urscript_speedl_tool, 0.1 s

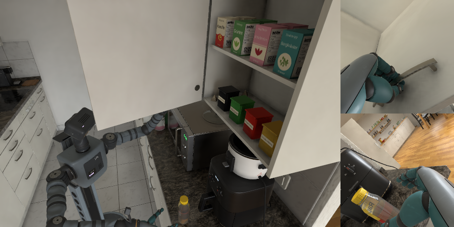R -17 906 557, 76 14 63, 64 0 -77, 90, tips 15 -6 125, 21 99 126, 4 99 125, -12 100 122, -28 100 105. L 14 472 981, 53 -35 -77, 20 94 -29, 0, tips 15 -45 123, 21 -53 126, 4 -50 124, -12 -49 122, -28 -57 109. Camera 1025, 0 51 86, 100 1 0

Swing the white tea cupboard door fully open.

speedl(in_tool([0.000, 0.000, -0.001, 0.00, 0.00, 0.00]), a=5) # right
rq_move(18) # right
set_thumb([0.000, 0.000, 0.000]) # right
set_index([0.000, 0.000, 0.000]) # right
set_middle([0.000, 0.000, 0.000]) # right
set_ring([0.000, 0.000, 0.000]) # right
set_little([0.000, 0.000, 0.000]) # right
speedl(in_tool([-0.013, -0.020, -0.059, 0.06, 0.31, -0.12]), a=5) # left
rq_move(255) # left
set_thumb([0.000, 0.000, 0.000]) # left
set_index([0.000, 0.000, 0.000]) # left
set_middle([0.000, 0.000, 0.000]) # left
set_ring([0.000, 0.000, 0.000]) # left
set_little([0.000, 0.000, 0.000]) # left
